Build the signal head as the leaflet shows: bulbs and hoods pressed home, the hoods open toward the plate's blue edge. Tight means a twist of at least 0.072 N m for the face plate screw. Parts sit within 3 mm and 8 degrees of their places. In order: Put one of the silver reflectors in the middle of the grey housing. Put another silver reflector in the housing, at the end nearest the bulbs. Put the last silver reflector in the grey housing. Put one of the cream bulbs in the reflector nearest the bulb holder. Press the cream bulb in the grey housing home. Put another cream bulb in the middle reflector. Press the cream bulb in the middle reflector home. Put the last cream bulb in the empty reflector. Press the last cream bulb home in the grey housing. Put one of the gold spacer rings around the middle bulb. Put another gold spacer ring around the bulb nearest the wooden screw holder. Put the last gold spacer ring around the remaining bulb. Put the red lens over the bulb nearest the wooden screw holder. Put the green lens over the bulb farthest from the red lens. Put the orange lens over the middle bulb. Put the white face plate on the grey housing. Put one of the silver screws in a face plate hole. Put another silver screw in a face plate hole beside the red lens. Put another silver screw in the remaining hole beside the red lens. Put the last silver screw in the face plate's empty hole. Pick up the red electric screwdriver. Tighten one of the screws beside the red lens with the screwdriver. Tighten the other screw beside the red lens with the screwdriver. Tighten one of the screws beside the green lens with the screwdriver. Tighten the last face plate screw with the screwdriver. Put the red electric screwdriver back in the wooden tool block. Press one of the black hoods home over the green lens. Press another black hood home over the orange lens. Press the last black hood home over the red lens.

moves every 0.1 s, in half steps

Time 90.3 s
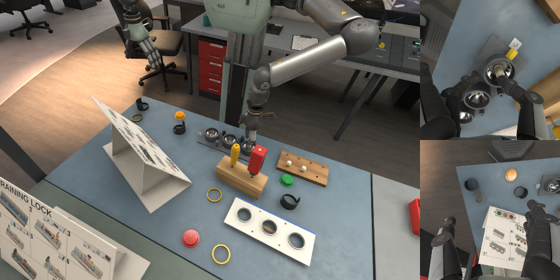C547 R430609467500600500590500456126t500425645i523574647m500574647r477574647e402516531 L548673414500600496507496400029t500523642i523398629m500476646r477398629e609561411

Lt500505504
Lt500505505
L502528511t500506505
L504512510t500506506
L503492508t500507505
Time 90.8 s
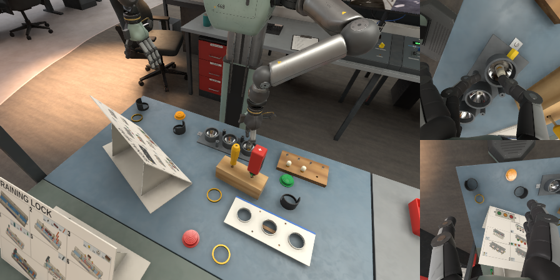C547 R430609467500600500590500456126t500425645i523574647m500574647r477574647e402516531 L548672415500600497507497400032t500525645i523398629m500476646r477398629e610561411

L505470504t500506504
L511448498t500502501
L529446486503504501500t500498498e536460508
L551458472500508500500t500496497
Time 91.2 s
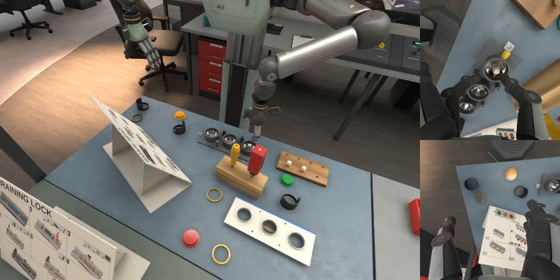C547 R430609466500600500590500456126t500425645i523574647m500574647r477574647e401516531 L551664413500600500506500400035t500529647i523398629m500476646r477398629e615555412

L572470457500510500500
L589478443500512500500
L599482435500514500500
L601486436500514500500
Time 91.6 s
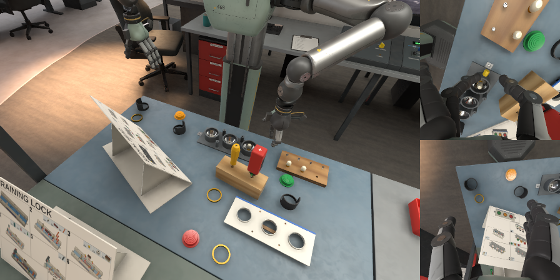C547 R430609466500600500590500456126t500425645i523574647m500574647r477574647e402516531 L572658399500600500495500400032t500526645i523398629m500476646r477398629e631552420

L601490436499516498500e550488534
L596494439499516498500
L593502441499514498500
L587512447499512498500
